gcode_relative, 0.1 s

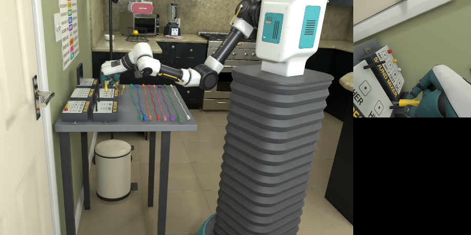R 570 -431 981, 4 -53 -84, 95 -25 20, 0, tips 12 35 124, 16 56 126, 7 45 63, -10 43 56, -22 42 51. Base. Camera 1088 828 1338, -55 -76 -34, -82 56 6

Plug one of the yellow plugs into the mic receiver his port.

G91 G1 X0.9 Y-2.2 Z-9.0 A-2.6 B0.4 C-1.2 S0.0
